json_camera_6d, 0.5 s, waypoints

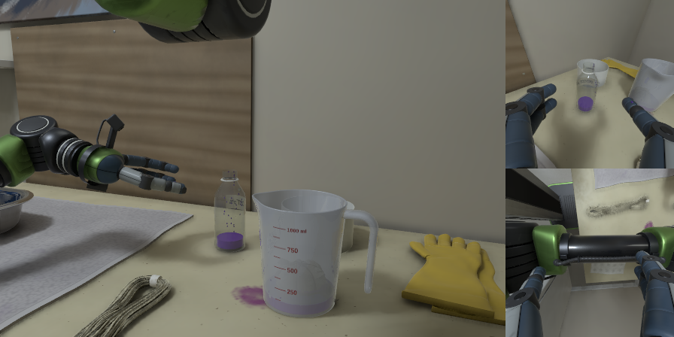R -138 -214 133, -1 98 19, 38 -17 91, 126, tips 0 -75 146, 12 74 147, -12 74 147. L -139 21 685, 91 23 34, 31 18 -93, 96, tips 0 57 145, 12 -56 147, -12 -56 147. Camera 286, 1 -98 -19
{"right": {"position": [-0.138, -0.214, 0.133], "rotation": [-0.924, -0.079, 0.373, 0.381, -0.168, 0.909], "gripper": 0.126, "thumb": [0.000, -0.075, 0.146], "index": [0.012, 0.074, 0.147], "middle": [-0.012, 0.074, 0.147]}, "left": {"position": [-0.139, 0.021, 0.685], "rotation": [0.277, -0.956, -0.094, 0.306, 0.180, -0.935], "gripper": 0.096, "thumb": [0.000, 0.057, 0.145], "index": [0.012, -0.056, 0.147], "middle": [-0.012, -0.056, 0.147]}}

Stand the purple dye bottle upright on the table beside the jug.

{"right": {"position": [-0.137, -0.214, 0.132], "rotation": [-0.925, -0.079, 0.373, 0.381, -0.169, 0.909], "gripper": 0.126, "thumb": [0.000, -0.075, 0.146], "index": [0.012, 0.074, 0.147], "middle": [-0.012, 0.074, 0.147]}, "left": {"position": [-0.139, 0.019, 0.685], "rotation": [0.278, -0.955, -0.102, 0.303, 0.188, -0.934], "gripper": 0.096, "thumb": [0.000, 0.057, 0.146], "index": [0.012, -0.056, 0.147], "middle": [-0.012, -0.057, 0.147]}}
